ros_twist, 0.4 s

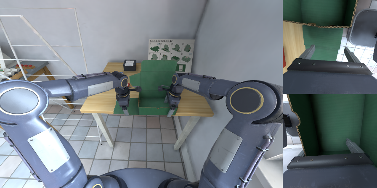R 487 -150 818, -4 14 -99, 100 2 -4, 109. L 470 106 843, 12 -8 -99, -99 -4 -11, 100. Base. Camera 52 4 1346, 73 3 -68, 4 -100 0

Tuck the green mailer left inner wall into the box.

right_twist: {linear: {x: -0.001, y: 0.000, z: 0.000}, angular: {x: 0.00, y: 0.00, z: 0.00}}
right_gripper: {position: 0.110}
left_twist: {linear: {x: -0.172, y: 0.090, z: -0.066}, angular: {x: 0.24, y: -0.37, z: 0.04}}
left_gripper: {position: 0.108}
cmd_vel: {linear: {x: 0.000, y: 0.000}, angular: {z: 0.000}}
